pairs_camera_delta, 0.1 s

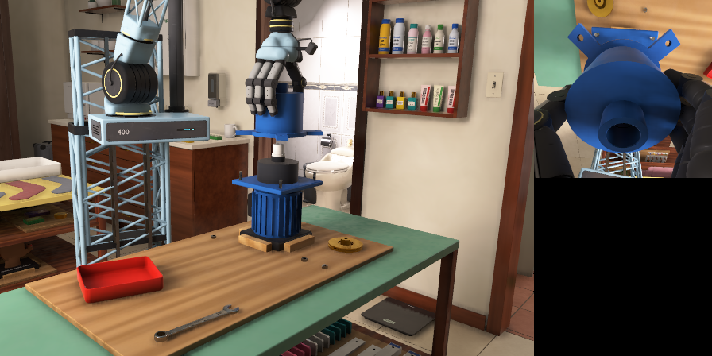R 33 -183 1233, -2 98 21, -67 14 -73, 114, tips 0 -70 176, 30 59 178, 0 67 178, -30 60 178. Base. Camera 1240, 2 -98 -21

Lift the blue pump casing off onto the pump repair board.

position x=+0 y=-2 z=+0 rotation rx=+0.1 ry=+0.0 rz=+0.1 grip=-14 thumb thumb_x=+0 thumb_y=+34 thumb_z=-1 index index_x=+0 index_y=-22 index_z=-1 middle middle_x=+0 middle_y=-22 middle_z=+0 ring ring_x=+0 ring_y=-23 ring_z=-1 | base forward=+0 left=+0 turn_left=+0.0
